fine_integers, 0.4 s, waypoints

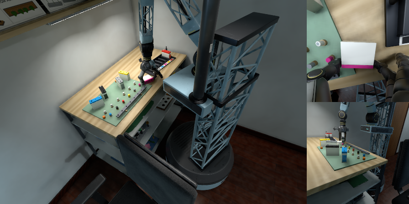R 462 148 849, 0 7 -100, -3 -100 -7, 81, tips 0 -54 176, 30 110 168, 0 50 178, -30 108 170. Base. Camera -406 684 1606, 60 -38 -70, -61 -79 -9
46169,14786,84905,-30753,392,33,8122,0,-5447,17612,3034,11005,16803,0,5006,17829,-3034,10814,16970,0,0,0

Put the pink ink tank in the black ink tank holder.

46265,14753,85492,-30751,388,33,6689,0,-5021,17602,3034,10584,17069,0,4466,17801,-3034,10499,17123,0,0,0
